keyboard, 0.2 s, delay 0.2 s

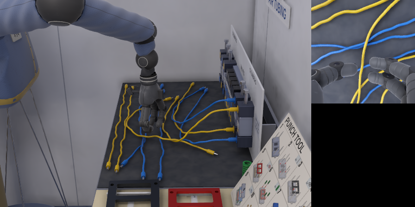R -34 768 1531, 4 100 -1, 39 0 92, 20, tips 0 -22 158, 15 20 160, -15 21 160. Base. Camera 821, -1 40 92, 100 3 0

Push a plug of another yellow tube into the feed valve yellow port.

> a1 f14
